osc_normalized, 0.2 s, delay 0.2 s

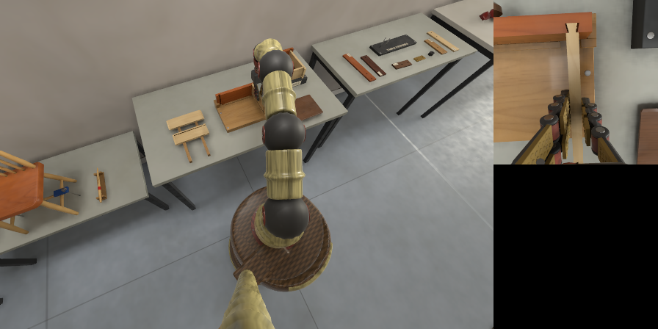R 660 -487 110, -1 -1 -100, -29 -96 1, 13. Base. Camera 28 145 987, 33 -28 -90, -64 -77 0

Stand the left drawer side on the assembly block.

[0.002, -0.001, -0.015, 0.000, 0.000, 0.000, 1.00, 0.000, 0.000, 0.000]
